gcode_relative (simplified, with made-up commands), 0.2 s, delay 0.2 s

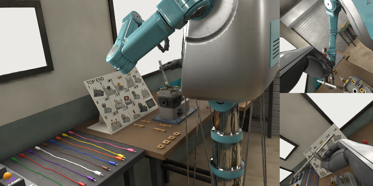R 394 -158 269, 19 98 -9, 95 -21 -25, 4, tips 15 38 124, 21 56 124, 4 57 125. L 334 -94 381, -9 -33 -94, 25 90 -34, 4, tips 16 -37 124, 24 -56 126, 6 -56 125. Base. Camera -313 937 498, 61 -75 -26, -79 -60 -10

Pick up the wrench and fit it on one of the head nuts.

T1 G91 G1 X-6.8 Y-0.2 Z0.3 A0.2 B-3.9 C0.0 S0.0
T2 G91 G1 X0.0 Y0.0 Z0.0 A0.0 B0.0 C0.0 S4.1
